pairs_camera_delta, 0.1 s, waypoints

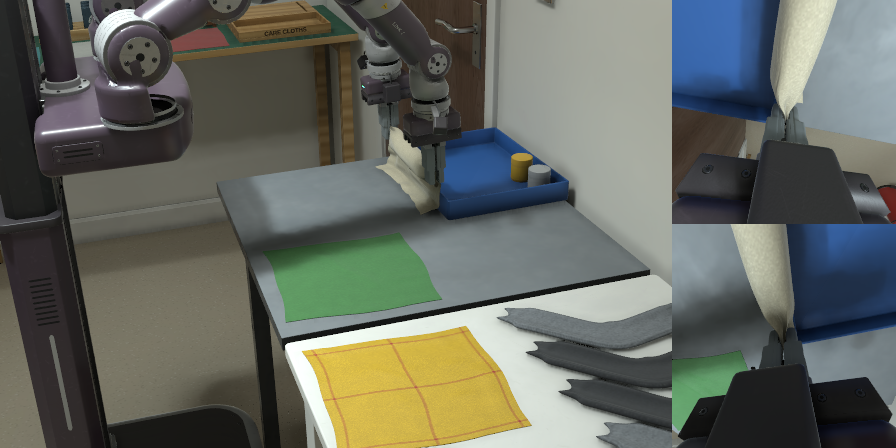R 182 -90 1748, 9 89 45, 96 -21 21, 7. L 112 -193 1969, 10 89 44, -96 21 -20, 6. Base. Camera 766, -5 -90 -43

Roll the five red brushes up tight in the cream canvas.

R: position x=+10 y=-2 z=+2 rotation rx=+0.2 ry=+0.0 rz=+0.0 grip=+1 | L: position x=+10 y=-2 z=+2 rotation rx=+0.0 ry=+0.1 rz=-0.2 grip=+1 | base forward=+1 left=+0 turn_left=+0.0
